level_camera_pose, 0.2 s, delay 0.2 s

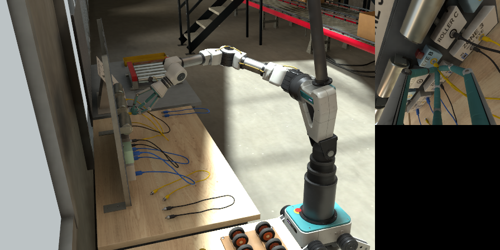R -320 773 1818, -79 55 -29, 51 84 19, 3, tips 0 -6 198, 10 5 199, -6 3 200. Base. Camera 986, -3 43 90, 100 7 0
R420693705421555471551584519003t500500500i500500500m500500500 B500500500

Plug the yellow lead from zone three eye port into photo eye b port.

R418694704415542470539591516000t500502499i495497498m505498498
